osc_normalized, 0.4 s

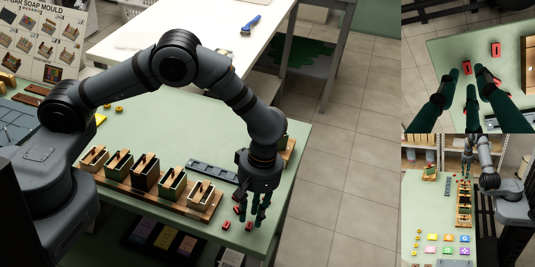R 337 -392 37, -1 0 -100, -53 85 1, 31. Base. Camera -326 -527 847, 71 31 -63, 42 -91 3

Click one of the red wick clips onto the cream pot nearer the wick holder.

[0.002, 0.004, -0.032, -0.008, -0.008, 0.004, 0.51, 0.000, 0.000, 0.000]
